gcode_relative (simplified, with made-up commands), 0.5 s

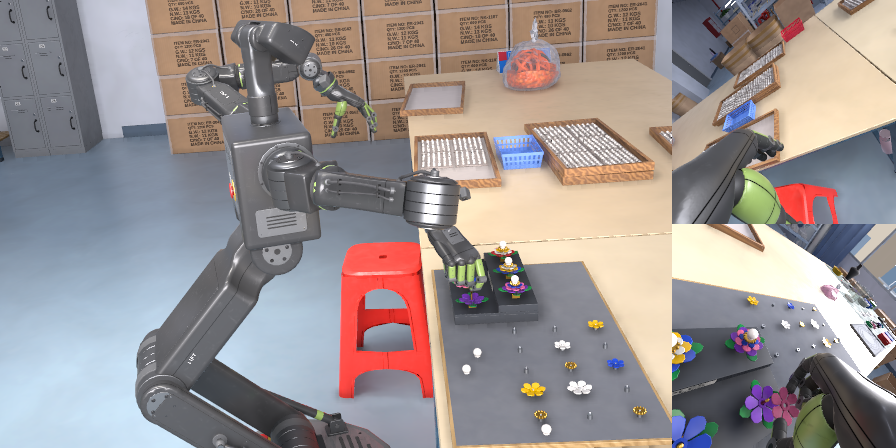R 364 -278 75, 0 -1 -100, 38 -93 0, 18, tips 17 23 106, 17 68 108, 6 43 69, -10 41 61, -22 40 55. L 314 456 253, 0 0 -100, -100 0 0, 96, tips 15 12 123, 21 -106 124, 4 -106 125, -13 -107 122, -28 -104 102. Base. Camera -153 -1725 815, 16 92 -35, 97 -21 -9

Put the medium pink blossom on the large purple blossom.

T1 G91 G1 X0.2 Y-1.4 Z-0.4 A0.0 B0.0 C0.0 S15.5
